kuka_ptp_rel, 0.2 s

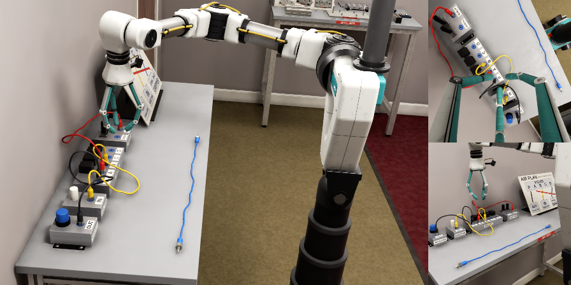R joints 97 22 -86 90 91 -100 -53, 626 -48 211, 3 -8 -100, -52 85 -9, 32, tips 0 -23 199, 19 11 199, -19 11 200. Torso joints 385. Base. Camera 284 1252 894, 5 -88 -47, -99 -9 7

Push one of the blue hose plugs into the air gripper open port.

PTP_REL {A1 2.29, A2 5.44, A3 -3.07, A4 8.31, A5 2.49, A6 -0.74, A7 -9.42}
GRIP(32.4)
SET_torso({t1 1.1})
